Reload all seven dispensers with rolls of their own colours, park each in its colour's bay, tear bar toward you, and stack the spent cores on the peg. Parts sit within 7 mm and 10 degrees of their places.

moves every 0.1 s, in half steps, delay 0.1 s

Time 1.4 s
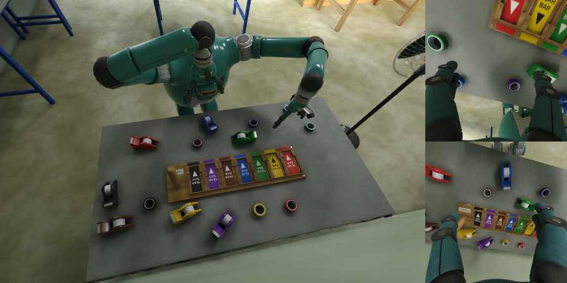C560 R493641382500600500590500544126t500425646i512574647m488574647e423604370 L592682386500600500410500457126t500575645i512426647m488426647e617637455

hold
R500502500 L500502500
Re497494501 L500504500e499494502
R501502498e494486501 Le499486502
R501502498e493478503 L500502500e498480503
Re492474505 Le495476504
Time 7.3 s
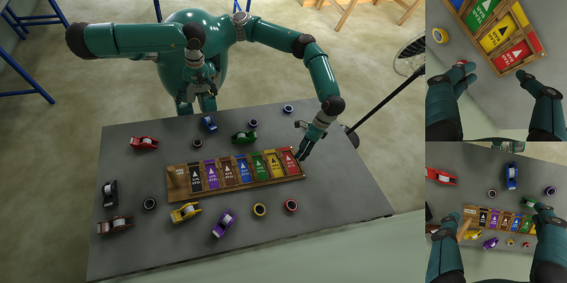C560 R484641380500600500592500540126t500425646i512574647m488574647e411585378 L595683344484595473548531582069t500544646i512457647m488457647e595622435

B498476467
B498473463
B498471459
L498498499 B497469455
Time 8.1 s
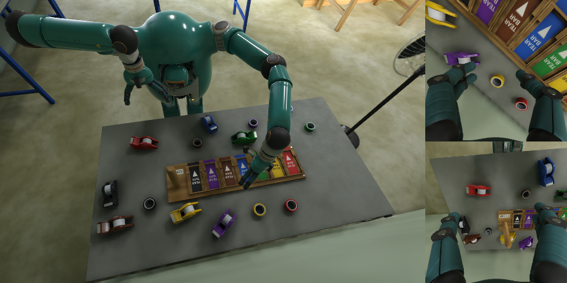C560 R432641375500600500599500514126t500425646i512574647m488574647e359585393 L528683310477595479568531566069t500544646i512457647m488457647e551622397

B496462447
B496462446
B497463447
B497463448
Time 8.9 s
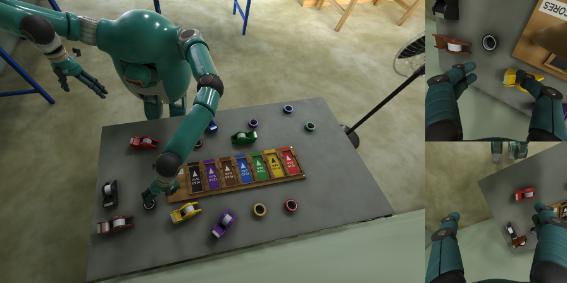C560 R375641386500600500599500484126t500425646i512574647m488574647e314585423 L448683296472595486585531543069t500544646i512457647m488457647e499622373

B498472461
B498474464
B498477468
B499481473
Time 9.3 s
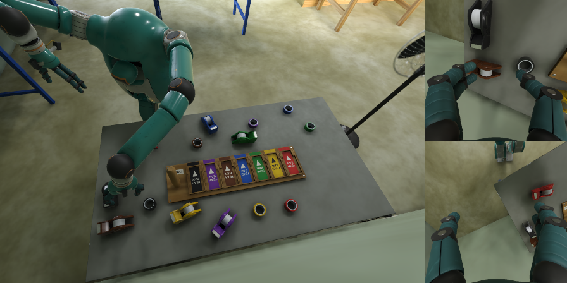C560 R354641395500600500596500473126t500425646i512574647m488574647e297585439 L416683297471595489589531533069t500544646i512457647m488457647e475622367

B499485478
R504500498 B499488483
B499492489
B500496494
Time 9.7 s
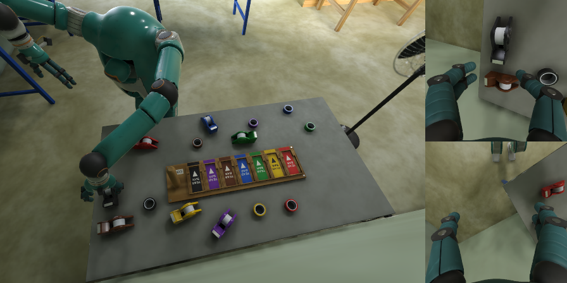C560 R343641401500600500594500466126t500425646i512574647m488574647e287585451 L399683299470595491591531527069t500544646i512457647m488457647e459622365

hold
hold
hold
hold
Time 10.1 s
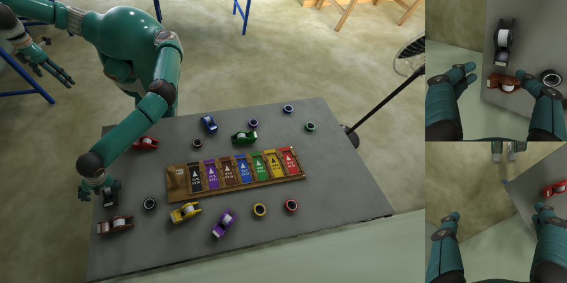C560 R343641401500600500594500466126t500425646i512574647m488574647e287585451 L398683299470595491591531527069t500544646i512457647m488457647e459622365

hold
L503520499
L504544498
L502570497
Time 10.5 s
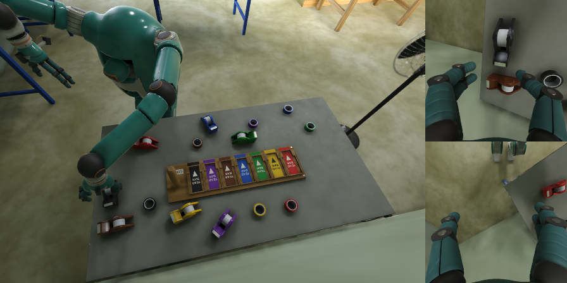C560 R343641402500600500594500466126t500425646i512574647m488574647e287585451 L398686299470595491591531527069t500544646i512457647m488457647e459623365

L496582495
L491582496
L486570496
L485556497t500496500i500503500m500503500
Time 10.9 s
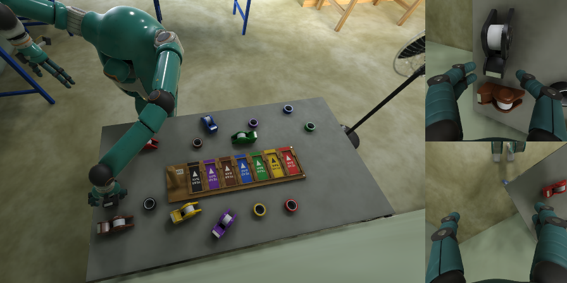C560 R343641402500600500594500466126t500425646i512574647m488574647e287585451 L397705298470595492591531527069t500544646i512457647m488457647e455635364

L487542499t500498500i500502500m500502500
L494522498t500496500i500504500m500504500
Lt500500499i500501500m500501500
Li500499500m500499500
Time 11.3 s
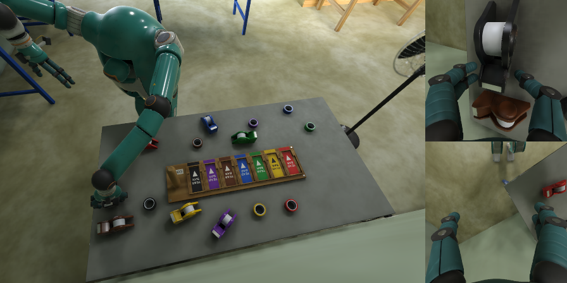C560 R343641402500600500594500466126t500425646i512574647m488574647e287585451 L395710298470595491591531527064t500541646i512460647m488460647e452638364

Lt500496500i500504500m500504500
Lt500488500i500512500m500512500
Lt500488500
Lt500488500i500512500m500512500
Lt500496499i500503499m500503499
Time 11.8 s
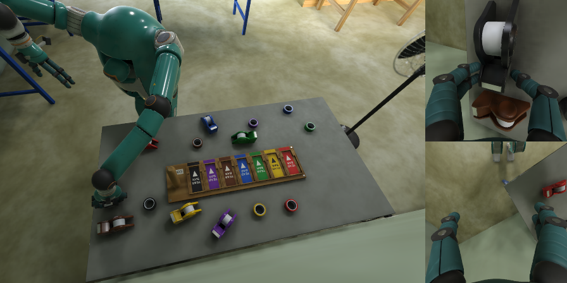C560 R343641402500600500594500466126t500425646i512574647m488574647e287585451 L395710298470595491591531527047t500532646i512468647m488468647e452638364

Lt500488497i500508498m500508498
Lt500479493i500515496m500515496
Lt500475491i500519495m500518495
Lm500518495
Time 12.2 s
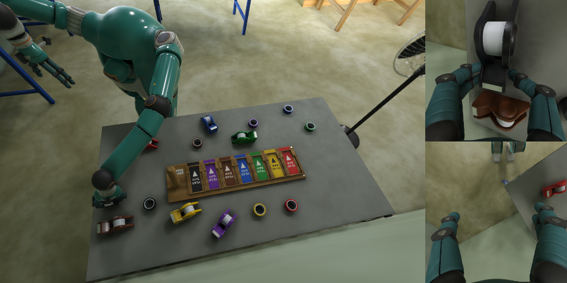C560 R343641402500600500594500466126t500425646i512574647m488574647e287585451 L395710298470595491591531527041t500529645i512471646m488471646e452638364

Lt500475491i500520494m500520494
hold
hold
hold
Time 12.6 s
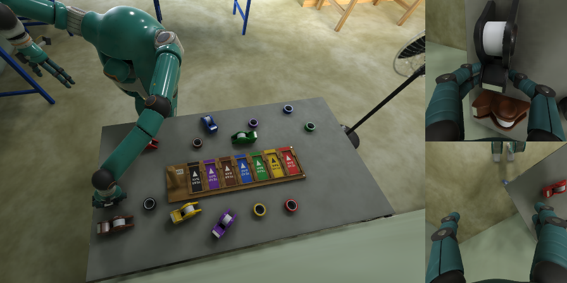C560 R343641402500600500594500466126t500425646i512574647m488574647e287585451 L395710298470595491591531527040t500529645i512471646m488472646e452638364

hold
L502478501
L507456507
L529440526
L553440551
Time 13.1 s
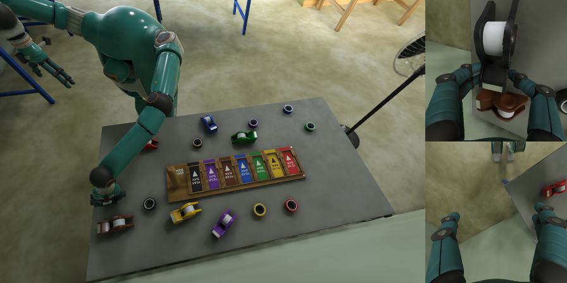C560 R343641402500600500594500466126t500425646i512574647m488574647e287585451 L396704299470595491591531527040t500529645i512471646m488472646e454635364

L571438567
L579440577
L584440581
L584440581503500499500
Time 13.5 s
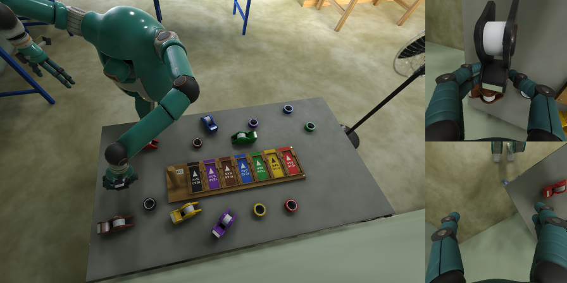C560 R343641402500600500594500466126t500425646i512574647m488574647e287585451 L414689316470595490591531527040t500529645i512471646m488472646e485618372

L584440581
L584440581
L582442579
L576444573
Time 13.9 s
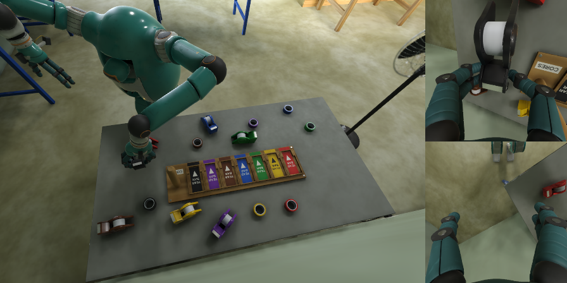C560 R343641402500600500594500466126t500425646i512574647m488574647e287585451 L430678332470595490591531527040t500529645i512471646m488472646e501612383

L560456558
L540470541
L520486520
L507496504
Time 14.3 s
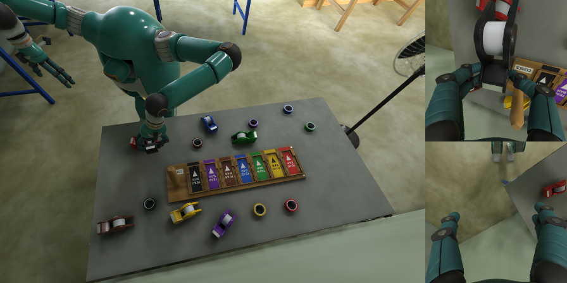C560 R343641402500600500594500466126t500425646i512574647m488574647e287585451 L442670343470595491591531527040t500529645i512471646m488472646e515609398

hold
hold
hold
B500501502
B500505508
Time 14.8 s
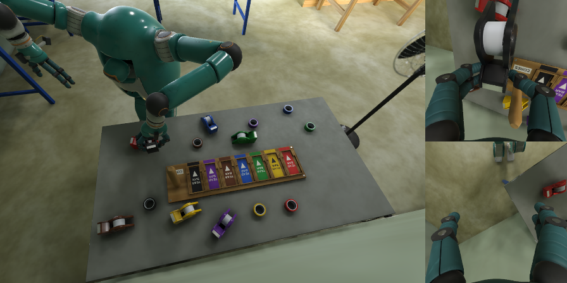C560 R343641402500600500594500466126t500425646i512574647m488574647e287585451 L442670343471595491591531527040t500529645i512471646m488472646e515609398

B500510519
B499516532
B498522543
B498527551
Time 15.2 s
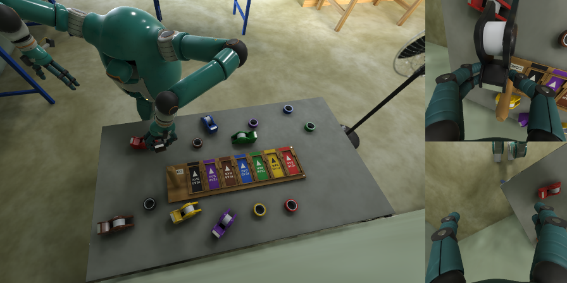C560 R350641397500600500596500471126t500425646i512574647m488574647e292585444 L452670344472595490590530532040t500529645i512471646m488472646e523609403

B498531558
B498533564
B497534566
B497534566
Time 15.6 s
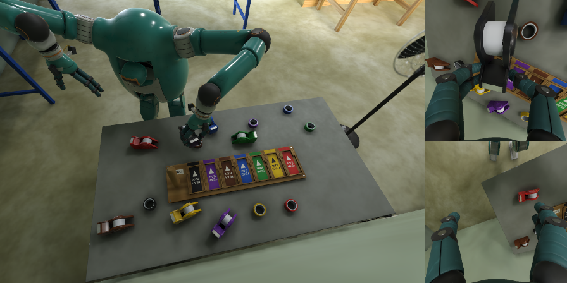C560 R381641385500600500600500491126t500425646i512574647m488574647e319585416 L492670354474595484582531549040t500529645i512471646m488472646e552609428

B497533563
B498531559
B498527552
B498522543
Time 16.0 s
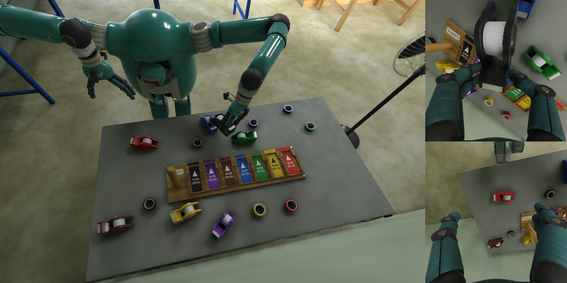C560 R413641380499600500600501510126t500425646i512574647m488574647e344585399 L527670370477595479571531563040t500529645i512471646m488472646e571609453

B499517533
B500511521
B500504509
hold
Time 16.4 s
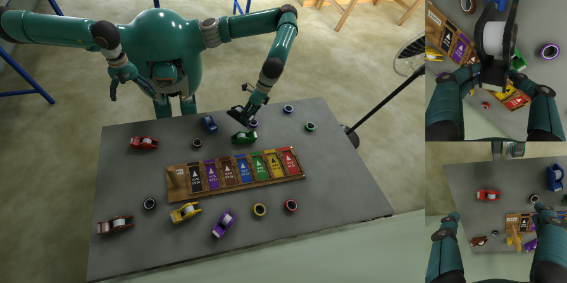C560 R427641380499600500598501518126t500425646i512574647m488574647e354585394 L542670379479595477565531569040t500529645i512471646m488472646e577609463

hold
hold
hold
hold
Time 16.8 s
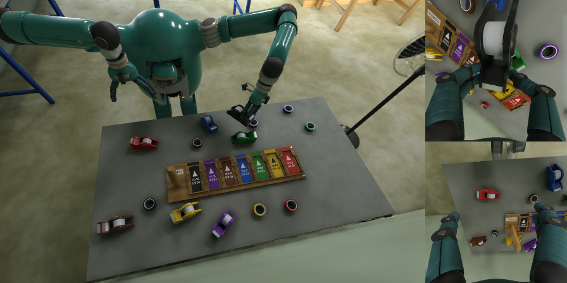C560 R426641379500600500598500518126t500425646i512574647m488574647e354585394 L542670379479595478565531569040t500529645i512471646m488472646e577609463

hold
hold
hold
hold
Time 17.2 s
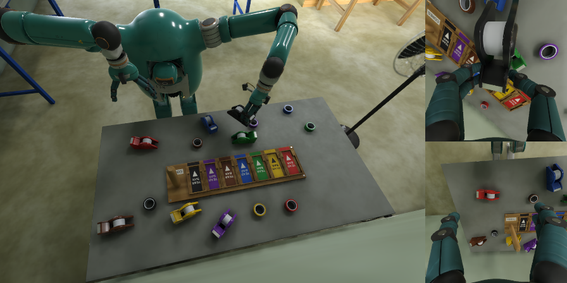C560 R427641379500600500598500519126t500425646i512574647m488574647e354585394 L542670379479595478565531569040t500529645i512471646m488472646e577609463

L483492501505498503500
L458480502509496508500
L430468502515494514500
L409462501517494518500
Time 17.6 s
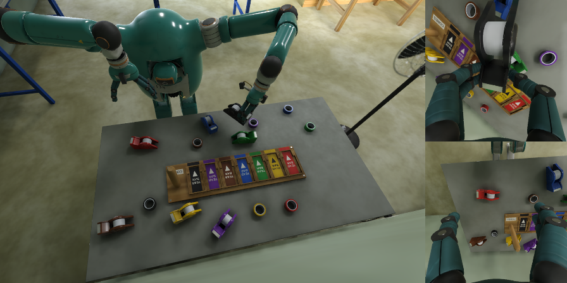C560 R427641379500600500598500519126t500425646i512574647m488574647e354585394 L533666380474595483561530573040t500529645i512471646m488472646e576608459

L413470498514494516500
L425480499510496514500e484478466
L432486499508498513500e477454473
L421488494503498514500e464434472
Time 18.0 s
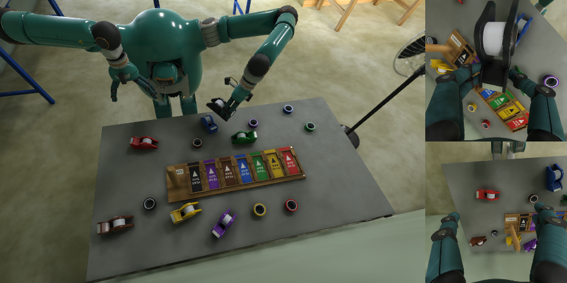C560 R427641379500600500598500519126t500425646i512574647m488574647e354585394 L517661380465593490556529577040t500529645i512471646m488472646e574605452

Re499496502 L399496490499498516500e451426466
Re497498501 L388506485495498516500e443430459
L386520481489498514500e441446452
Re499504497 L387528476481500514500e436456449
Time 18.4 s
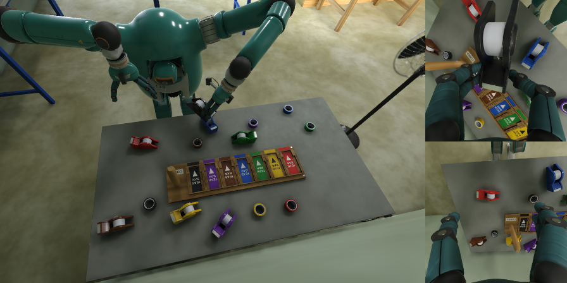C560 R427641379500600500598500518126t500425646i512574647m488574647e354584394 L492662376455588487551538577040t500529645i512471646m488472646e560588442

L390538474475502513500e429458444
L393552474472504510500e417466434
L390548471467504510500e390460434
L398558484475496505500
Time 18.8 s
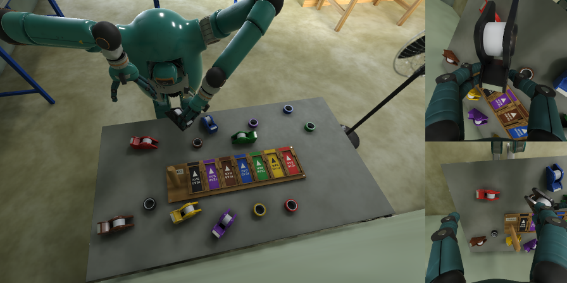C560 R427641379500600500598500519126t500425646i512574647m488574647e354585394 L468672370447580471549557566040t500529645i512471646m488472646e540579428

L415572499485484497500e337470435
L444580523500472488500
L488586547516456479500e331484478
L518578564525446476500e348488499
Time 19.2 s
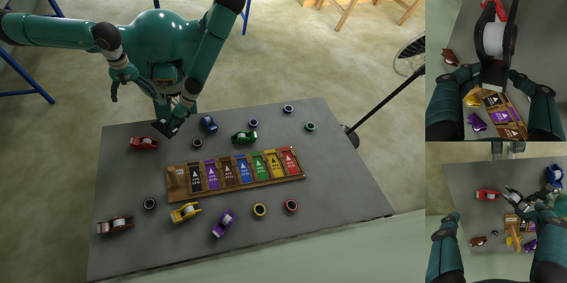C560 R427641379500600500598500519126t500425646i512574647m488574647e354585394 L456689374462584461538553576040t500529645i512471646m488472646e504573418

L536576573527440472500e364504504
L537570567524444475500e390520500
L530562553518456480500e415530495
L518552531509472487500t500487496i500510498m500510498e448534485
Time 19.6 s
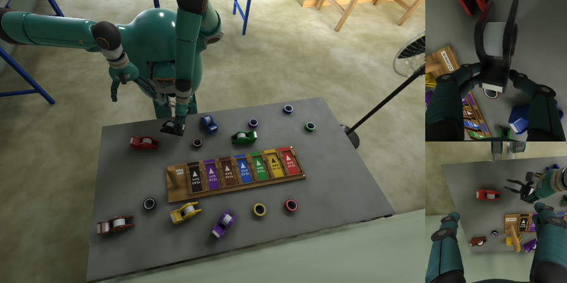C560 R427641379500600500598500519126t500425646i512574647m488574647e354585394 L464704388492594467512533593040t500529645i512471646m488472646e480576417

L508546517504486493500t500501500i500501500m500501500e486538470
L503532507t500501500i500499500m500499500e507530474
L502514501t500502500i500497500m500497500e509512487
Lt500502500i500496500m500496500e504500498
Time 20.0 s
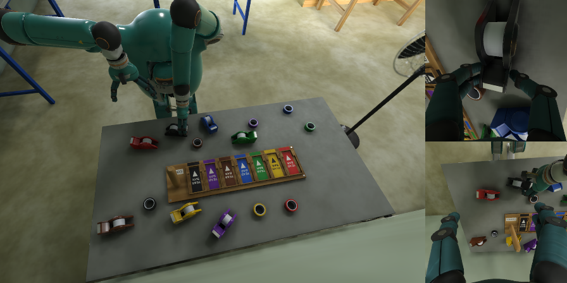C560 R427640379500600500598500519126t500425646i512574647m488574647e354585394 L466711390497595469507532595045t500532645i512470646m488470646e479582413

Lt500504500i500495500m500495500
hold
Li500498500
L501500498505502508500e542500487
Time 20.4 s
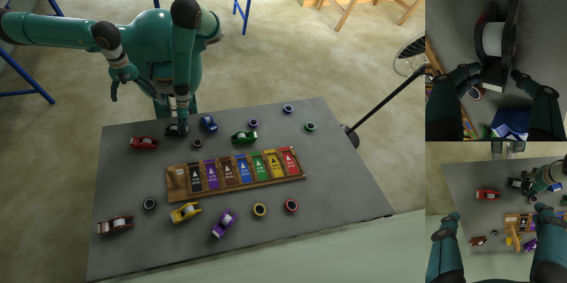C560 R427641379500600500598500519126t500425646i512574647m488574647e354585394 L466711390497595469507531595052t500535645i512465646m488465646e479582413

L503500499511504519500e600508472
L508500498519506536500
L511500498527506551500
L514500497531508558500
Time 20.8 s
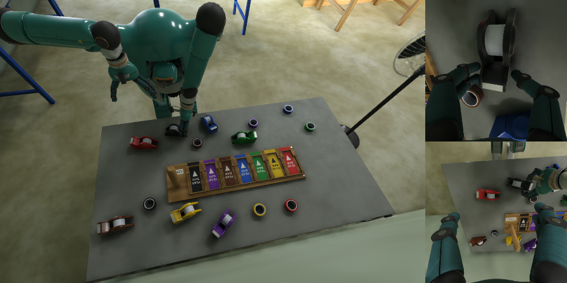C560 R427641379500600500598500519126t500425646i512574647m488574647e354585394 L466711390472594482505520598053t500535645i512465646m488465646e510587407

L514500497532510564500
L513502499528508559500
L510502499520506542500
L503500499513504525500t500492500i500508500m500508500
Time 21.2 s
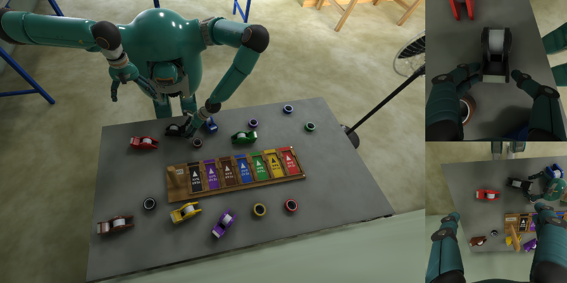C560 R427641379500600500598500519126t500425646i512574647m488574647e354585394 L468710390436577503506502600053t500535645i512465646m488465646e540603410

Lt500489500i500512500m500512500
L500500500502500504500t500498500i500501500m500501500
L500500500t500491498i500507499m500506499
Lt500482494i500513496m500512497
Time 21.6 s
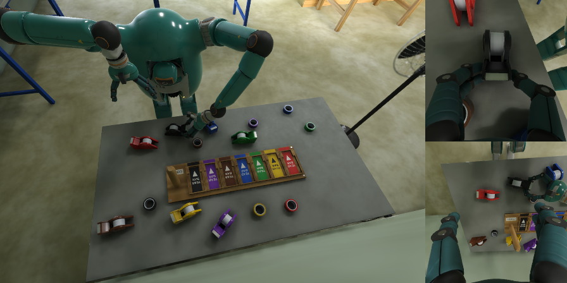C560 R427641379500600500598500519126t500425646i512574647m488574647e354585394 L468710390432573505507500600042t500530645i512470647m488471646e543606410

Lt500475491i500519494m500519494
Lt500477492m500518495
Lt500476491i500520494m500520494
Lt500476492m500519495
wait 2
R494488484500512500500t500508500i500492500m500492500 L498480499
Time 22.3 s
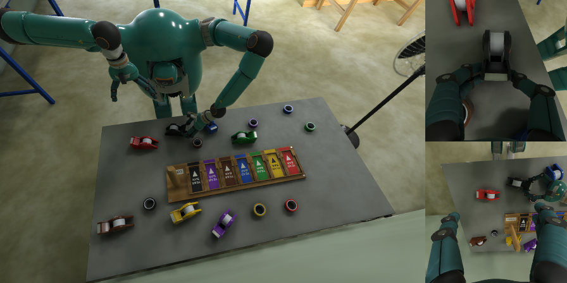C560 R427641379500600500598500519126t500425646i512574647m488574647e354585394 L468710390432573505507500600038t500527645i512472646m488472646e543606410

R485476464502528501500t500512500i500488500m500488500 L494460494497496501500
R474470433502546501500t500511500i500489500m500489500 L479450474495482504500
R463474407501560503500t500509499i500490499m500490499 L461450453495468508500
R456486391501568503500t500507500i500489500m500489500e509502494 L445452434495458516500
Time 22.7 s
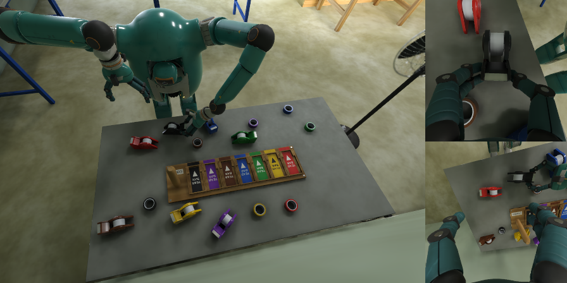C560 R423636369499600501600501493108t500437646i512562647m488562647e354585394 L465702386430572497498502600038t500527645i512472646m488472646e544601413

R455498385500572504500t500506500i500489500m500489500e518502488 L434456421493452522500
R459516390500576504500t500506500i500488500m500488500 L428464420491450525500
R462538401500578504500t500507500i500489500m500489500 L421474423489450524500e528640482
R468564420498580506500t500507500i500489500m500489500 L410488430484452518500e494666472
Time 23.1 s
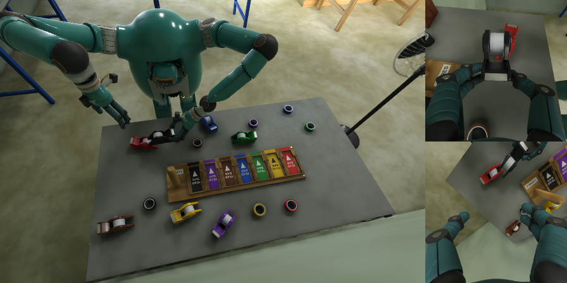C560 R413638345497600503580504440086t500445646i512548647m488548647e358588389 L450693369427560468463504593038t500527645i512472646m488472646e550621410

R476590441497580508500t500508500i500489500m500489500 L398508441478456512500e455694466
R485614461498578506500t500508500i500495500m500495500 L396530451479460503500e416698467
R494620477497574505500t500509500i500495500m500495500 L398538455486462496500e383662474
R495622482497570505500t500509500 L412542452511464490500e371590471
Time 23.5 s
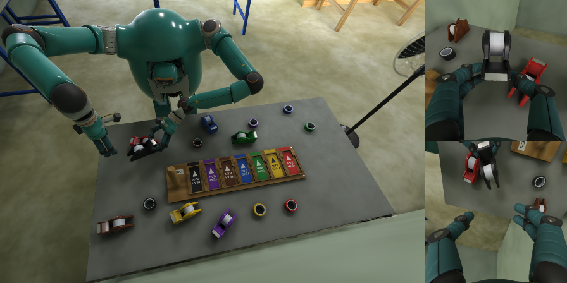C560 R408658333494600505533507406067t500454646i512538647m488538647e361595384 L429695355438550440436513576038t500527645i512472646m488472646e534658403

R494624484497570505500t500504500i500499500m500499500 L430542450534466488500e375518464
R495624485497570505500t500504499i500493499m500493499 L452542457541472488500
R495612485496564507500t500503500i500499500m500499500 L473538468534480491500
R498586489497550505500t500506499i500496499m500496499 L488538482522490495500
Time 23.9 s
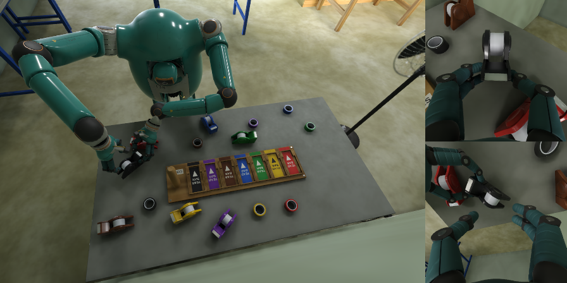C560 R407685330492600506481505402056t500461645i512534646m488534646e364605378 L416705345457569441421503561038t500527645i512472646m488472646e512659397

R500558493498534503500t500502500i500502500m500502500 L494534494
R499528497497518501500t500501500 L500520500
hold
L500508500
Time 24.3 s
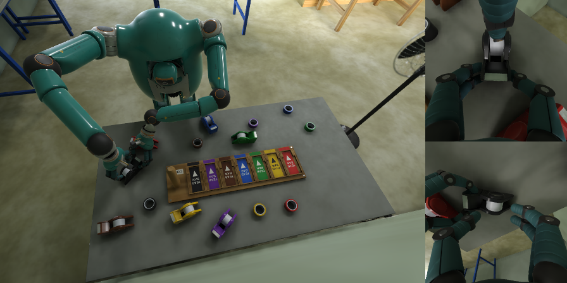C560 R407696329492599506460502408053t500464645i512534646m488534646e366609377 L415710344459573445419500559038t500527645i512472646m488472646e510661397

hold
R501502498
R499514497
R499528497
